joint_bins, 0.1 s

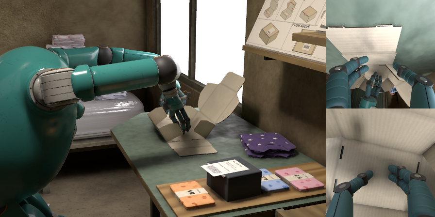R joints 120 28 -93 77 -98 72 -20, 588 42 22, 30 -4 -95, 13 -99 8, 33, tips 0 -25 145, 12 25 147, -12 25 147. L joints 101 60 -79 52 -48 78 -4, 634 229 48, -6 -58 -81, 98 -18 5, 54, tips 0 36 145, 12 -35 147, -12 -35 147. Torso joints 390. Base. Camera -74 -1456 571, 35 90 -27, 93 -36 0

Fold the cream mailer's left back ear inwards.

128 128 128 128 128 128 128 86 128 128 128 128 128 128 128 128 128 128 126 128 130 126 126 125 95 128 124 127 128 133 127 128 131 127 128 128 128 128
